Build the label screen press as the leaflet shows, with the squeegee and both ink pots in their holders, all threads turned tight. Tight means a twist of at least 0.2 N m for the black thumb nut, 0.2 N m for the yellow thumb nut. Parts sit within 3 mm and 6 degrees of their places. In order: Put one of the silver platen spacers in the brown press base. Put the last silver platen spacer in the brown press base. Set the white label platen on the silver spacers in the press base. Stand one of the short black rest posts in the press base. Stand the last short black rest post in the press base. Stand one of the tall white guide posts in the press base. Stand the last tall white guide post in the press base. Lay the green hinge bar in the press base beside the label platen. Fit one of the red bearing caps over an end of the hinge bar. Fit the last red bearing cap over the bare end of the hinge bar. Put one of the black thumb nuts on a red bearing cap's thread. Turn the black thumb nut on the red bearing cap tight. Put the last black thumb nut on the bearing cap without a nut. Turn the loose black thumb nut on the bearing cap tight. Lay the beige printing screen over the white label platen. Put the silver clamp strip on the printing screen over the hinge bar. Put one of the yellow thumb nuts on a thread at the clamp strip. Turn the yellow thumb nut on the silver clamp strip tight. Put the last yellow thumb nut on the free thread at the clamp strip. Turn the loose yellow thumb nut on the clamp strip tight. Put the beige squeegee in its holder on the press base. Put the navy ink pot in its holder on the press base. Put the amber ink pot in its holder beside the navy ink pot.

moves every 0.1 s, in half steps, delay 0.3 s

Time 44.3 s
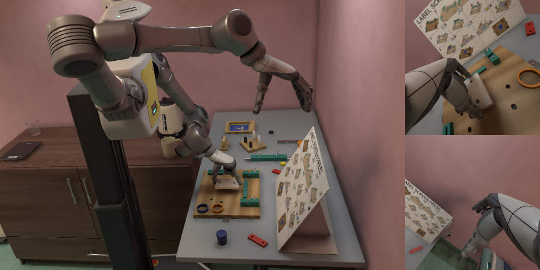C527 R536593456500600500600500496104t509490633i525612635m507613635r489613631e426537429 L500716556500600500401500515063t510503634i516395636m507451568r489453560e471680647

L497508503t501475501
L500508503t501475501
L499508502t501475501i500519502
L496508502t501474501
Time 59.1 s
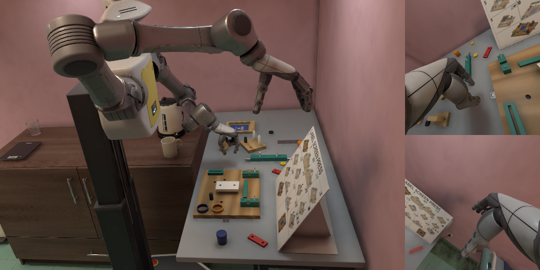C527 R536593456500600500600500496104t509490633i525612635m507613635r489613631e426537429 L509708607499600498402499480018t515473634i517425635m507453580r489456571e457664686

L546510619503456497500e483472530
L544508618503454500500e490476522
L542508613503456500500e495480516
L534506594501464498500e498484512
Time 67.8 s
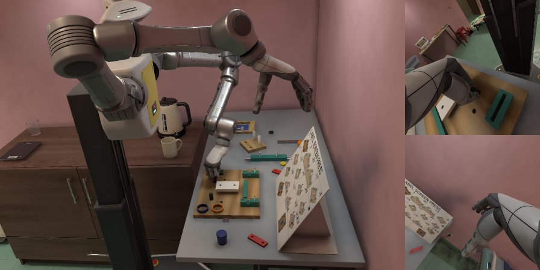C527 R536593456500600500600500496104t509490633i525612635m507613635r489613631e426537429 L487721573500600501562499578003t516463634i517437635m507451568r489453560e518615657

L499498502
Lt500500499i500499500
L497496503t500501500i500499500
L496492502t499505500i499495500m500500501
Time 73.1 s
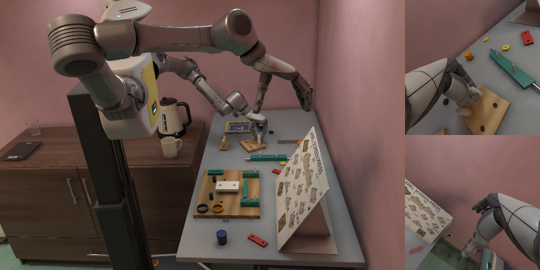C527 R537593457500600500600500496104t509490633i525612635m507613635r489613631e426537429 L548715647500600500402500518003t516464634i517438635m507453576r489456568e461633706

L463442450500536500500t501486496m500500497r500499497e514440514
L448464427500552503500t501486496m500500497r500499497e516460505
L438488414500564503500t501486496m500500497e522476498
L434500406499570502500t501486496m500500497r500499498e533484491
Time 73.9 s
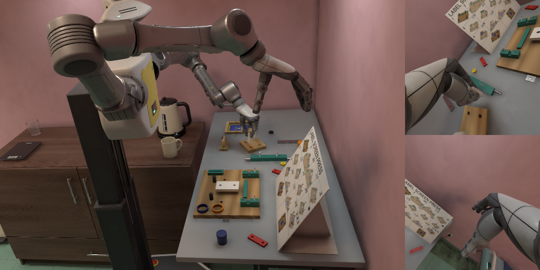C527 R536593456500600500600500496104t509490633i525612635m507613635r489613631e426537429 L532700625501600501427500568003t516464634i517437636m507452569r489455561e466617709

L433502405499570502500t501486496
L433504405499570502500t501486496
L433504405500570503500t501486496
L433506408500568503500t501486496
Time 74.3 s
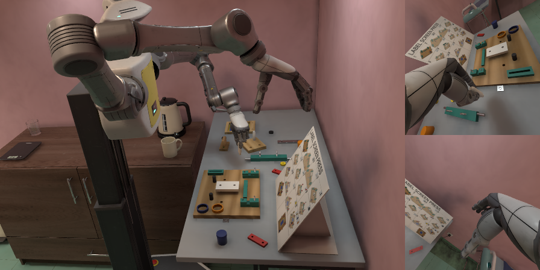C527 R536593456500600500600500496104t509490633i525612635m507613635r489613631e426537429 L518701604501600501471500596003t516464634i517437636m507451568r489453560e479615703

L436508413499564502500t501486496
L452522436500548500500t501486496
L469534459502530501500t501486496
L484530482500514503500t501486496
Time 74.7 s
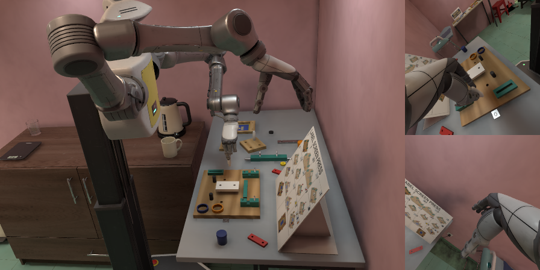C527 R537593456500600500600500496104t509490633i525612635m507613635r489613631e426537429 L504703584501600500521500598003t516464634i517437636m507451568r489453560e500611687

L494518498t501486495
Lt501486495
Lt501486495
Lt501486496
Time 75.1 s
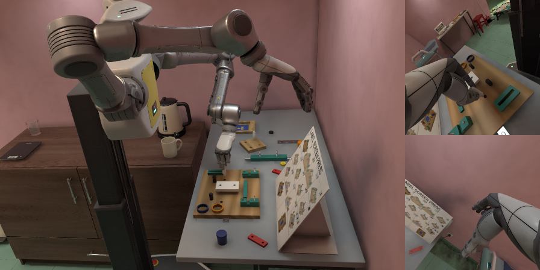C527 R537593456500600500600500496104t509490633i525612635m507613635r489613631e426537429 L498709576500600501540499592003t516464634i517437636m507451568r489453560e511613673

Lt501486496
L497500500t501486496
L497504500498500499500t501486496
L499506502t501486496
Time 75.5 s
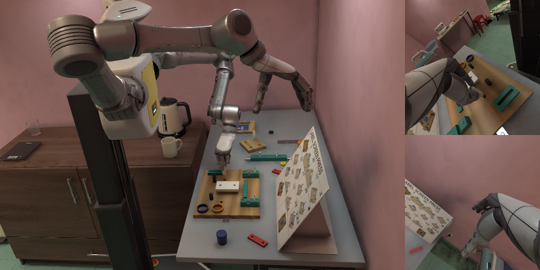C527 R536593456500600500600500496104t509490633i525612635m507613635r489613631e426537429 L498709576500600500540500592003t516464634i517437636m507451568r489453560e511613673

L499508502497500500500t501486496
L496510502t501486496
L496510502497500500500t501486495
L497508500497500500500t501486495
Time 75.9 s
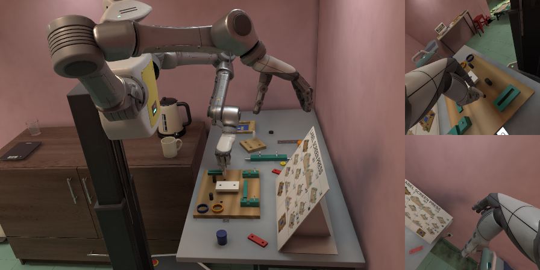C527 R536593456500600500600500496104t509490633i525612635m507613635r489613631e426537429 L498710576500600500540500592003t516464634i517437636m507451568r489453560e511614673

L499508502t501486495
L499510502t501486496
L497510503t501486496
L497510503t501486496
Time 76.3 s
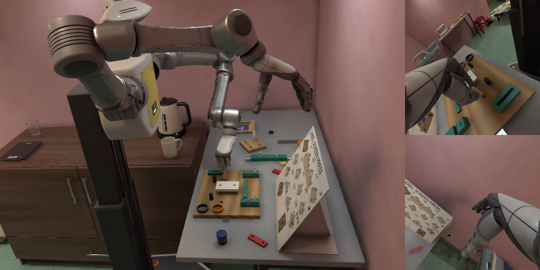C527 R536593456500600500600500496104t509490633i525612635m507613635r489613631e426537429 L498713576500600498540502592003t516464634i517437636m507451568r489453560e510616673

L497510500t501486496
L497508500t501486496
L497508500t501486496
L497508500t501486496
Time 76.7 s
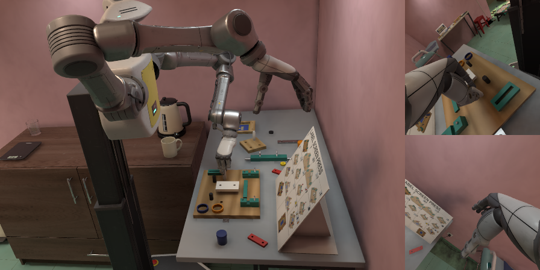C527 R536593456500600500600500496104t509490633i525612635m507613635r489613631e426537429 L498715576500600498540502592003t516464634i517437636m507451568r489453560e510617672

Lt501486495
Lt501486496
L497502503t501486496
Lt501486496
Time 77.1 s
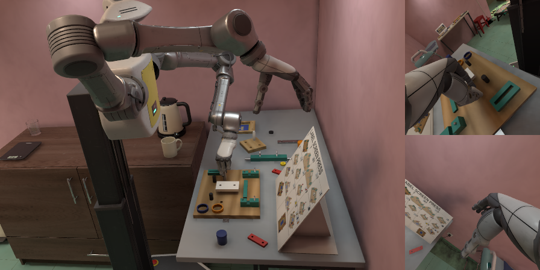C527 R536593456500600500600500496104t509490633i525612635m507613635r489613631e426537429 L498717576500600498540502592003t516464634i517437636m507451568r489453560e510619672

Lt501490497i502510497
L499500502t500497499i500504499
Lt500501500i500499500
L499498502
Lt500501500i500499500
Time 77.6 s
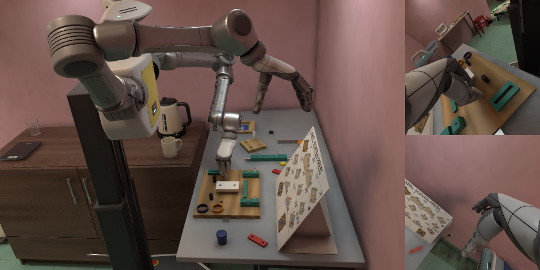C527 R536593456500600500600500496104t509490633i525612635m507613635r489613631e426537429 L498717576500600498540502592003t516464634i517437636m507451568r489453560e510619672

L497496503
L496494502t500503500i500497500
L497490500t499507500i499491499m500501503r500501503
L497482500t499508500i499490500m500502505r500503507
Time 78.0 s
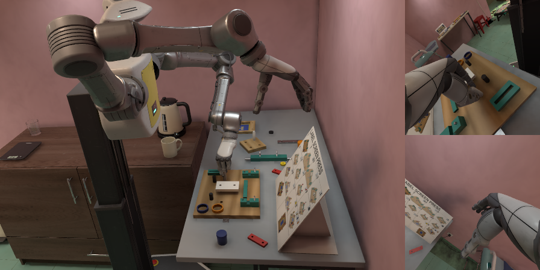C527 R536593456500600500600500496104t509490633i525612635m507613635r489613631e426537429 L498717576500600498540502592006t516466634i517435636m507451568r489453560e510619672

L497460503t499505500m500501508r500503507
L499438507500498500500t500501500r500502507
L508428525500486500500m500499504
L519434543500474500500m500500502r500500503
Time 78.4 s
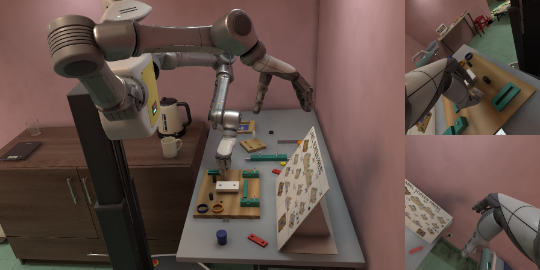C527 R536593456500600500600500496104t509490633i525612635m507613635r489613631e426537429 L498714576500600498540502592017t515473634i516426636m507453572r489455565e510617672

L532460572500460500500m500500502
L542488595500446500500m500500502
L547504607500438500500m500500502
L549510608500438500500m500500502
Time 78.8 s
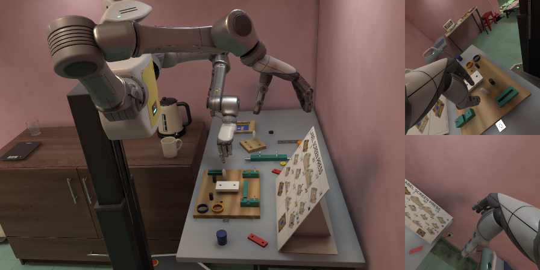C527 R536593456500600500600500496104t509490633i525612635m507613635r489613631e426537429 L502699582500600498527502596018t515473634i516425636m507453577r489456571e506608682

L550512607501438498500
L551512605501438498500
L550512607501436498500
L548512606501436498500
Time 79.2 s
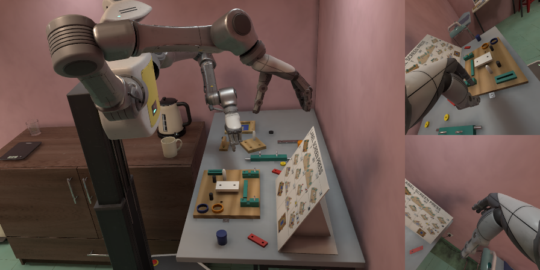C527 R536593457500600500600500496104t509490633i525612635m507613635r489613631e426537429 L513700605500600498482502598018t515473634i516425636m507453580r489456571e484609701

L548512606501438498500
L550512607500438500500
L550512607500438500500
L551512605501438498500e464518507
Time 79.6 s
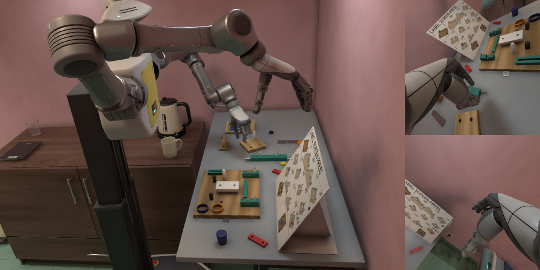C527 R536593456500600500600500496104t509490633i525612635m507613635r489613631e426537429 L524702628501600499439501579018t515473634i516425636m507453580r489456571e465612711

L548512600503440500500
L543510593503444500500
L532508569501458498500
L519504543501474498500
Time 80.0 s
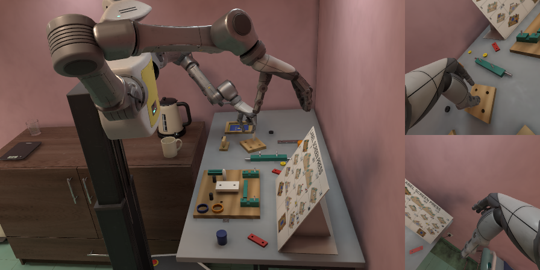C527 R536593457500600500600500496104t509490633i525612635m507613635r489613631e426537429 L535705650500600499410500544018t515473634i516425636m507453580r489456571e454614714

L507502521501486498500
hold
L498500499
hold
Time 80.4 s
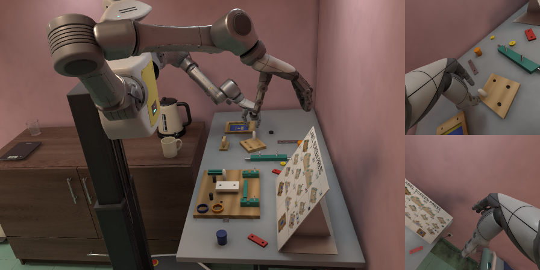C527 R536593457500600500600500496104t509490633i525612635m507613635r489613631e426537429 L542706664500600499402500518018t515473634i516425636m507453580r489456571e451617714

hold
hold
L501504496t500497500i500504499
L505510491t500496500i500506499
L505520491t500499500i500502500
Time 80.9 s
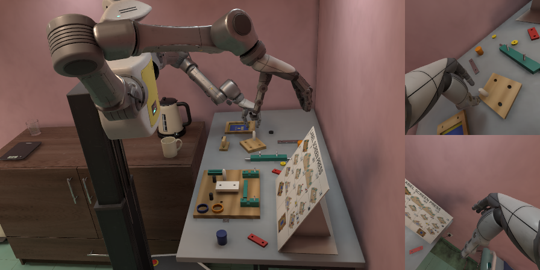C527 R536593457500600500600500496104t509490633i525612635m507613635r489613631e426537429 L542706664500600500402500517018t515473634i516425636m507453580r489456571e451618714

L505528491t500498500i500502500
L501532493t500501500i500499500
L498530499t500500501
L497522500t500501500
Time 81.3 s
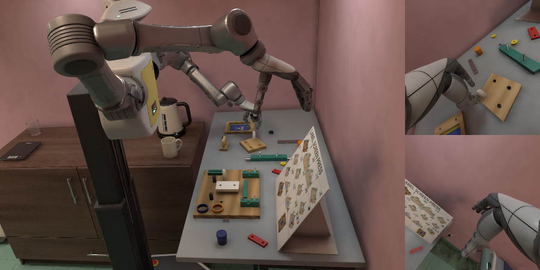C527 R536593457500600500600500496104t509490633i525612635m507613635r489613631e426537429 L543709662500600500402500517013t515470634i516429635m507453580r489456571e452621713

L497514500
hold
hold
hold
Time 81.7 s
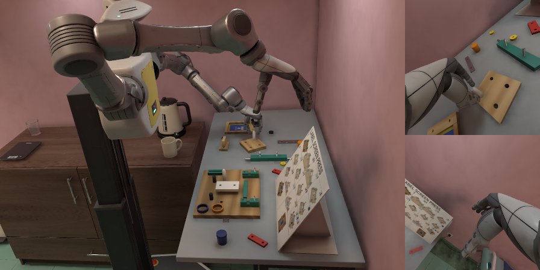C527 R536593457500600500600500496104t509490633i525612635m507613635r489613631e426537429 L543716662500600500402500517014t515471635i516428635m507453580r489456571e452627711

Lt501496500i500503500
Lt501495500i500504500
Lt501495500i500504500
Lt500496500i500504500
Lt500496500i500504500
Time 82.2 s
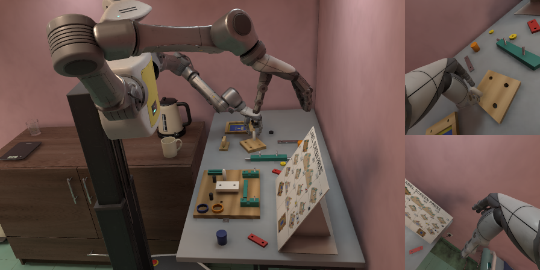C527 R536593457500600500600500496104t509490633i525612635m507613635r489613631e426537429 L543717662500600500402500517013t515470634i516428635m507453580r489456571e452628711

Lt501496500i501504500
Lt501496500i501505500
Lt500497499i500504499
Lt501492497i501508497m500500497r500500498
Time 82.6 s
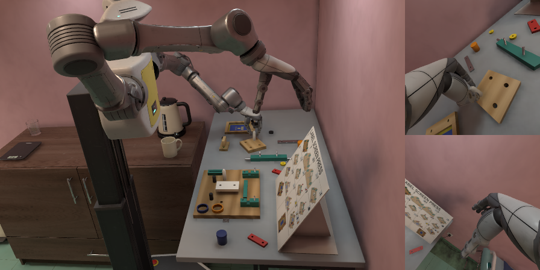C527 R536593457500600500600500496104t509490633i525612635m507613635r489613631e426537429 L543717662500600500402500517005t516464634i517434635m507453580r489456571e452628711

Lt501486495i502513495r500500497
L498494499t501486495m500500496r500500497
L498482499t501486496i502513496m500500497r500500497
L497462497t501487496m500500497r500500497
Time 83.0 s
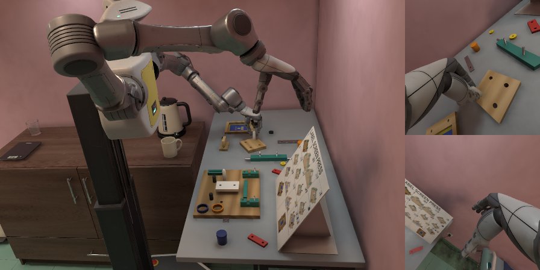C527 R536593457500600500600500496104t509490633i525612635m507613635r489613631e426537429 L543717662500600500402500517003t516463634i517435635m507453579r489456571e452628711

L495440493500502500500t501487496m500500497r500500497
L487432474502512501500t501487496m500500497r500499497
L475438444502524501500t501487496m500500497r500499497
L466456418500534500500t501487496m500500497r500499497e519470502
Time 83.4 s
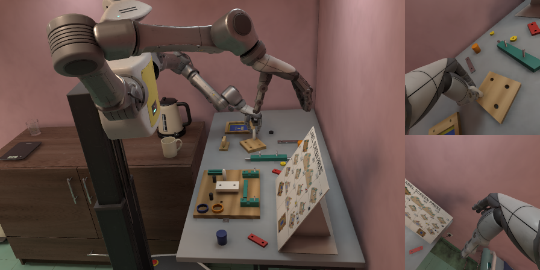C527 R537593457500600500600500496104t509490633i525612635m507613635r489613631e426537429 L543713661500600500402501517002t516462634i517436635m507453575r489456566e452625712

L459480401500542500500t501487496m500500497r500499497e528492494
L454496391499546502500t501487496m500500497e533512488
L454502388499546502500t501487496i502513495m500499497r500499499e539520483
L452504387499546502500t501487496r500499499
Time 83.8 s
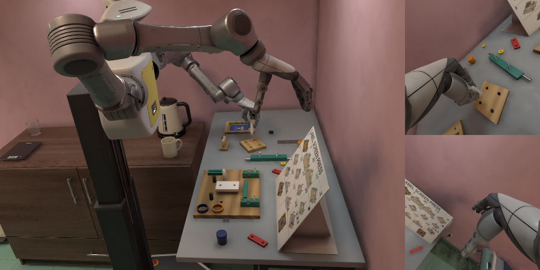C527 R536593457500600500600500496104t509490633i525612635m507613635r489613631e426537429 L539700651501600501406500533002t516462634i517436635m507452571r489455563e454616714

L452502387499548502500t501487496
L452502387499548502500t501487496
L453500386500548500500t501487496
L455502387500548500500t501487496
